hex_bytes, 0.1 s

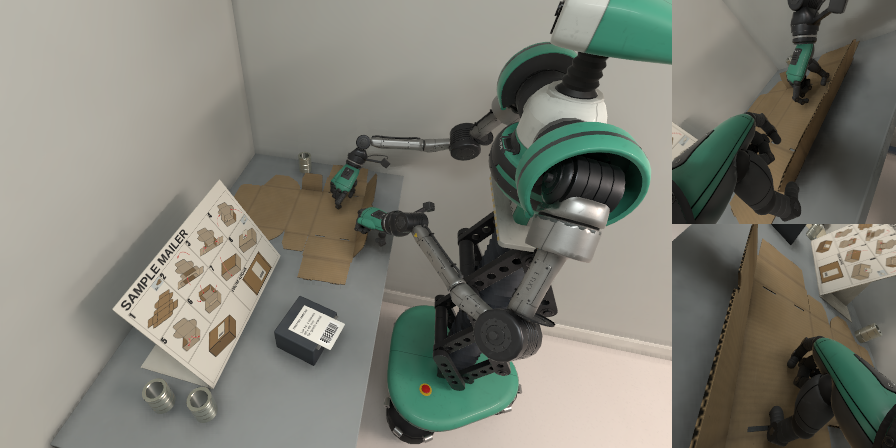R 47 874 1018, -7 100 4, -55 0 -83, 36, tips 14 11 111, 15 81 112, 6 44 74, -10 40 66, -22 39 60. L 113 794 789, -16 97 19, 62 24 -74, 36, tips 15 -12 112, 15 -82 113, 6 -43 74, -10 -40 66, -22 -39 60. Base. Camera 878, 1 69 72, 100 -2 0

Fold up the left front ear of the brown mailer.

8008067F9800800800A0A8008008008008008008008008008008008008008008008008008008008008009F0800800800800800800800800800800800800800800800800800800
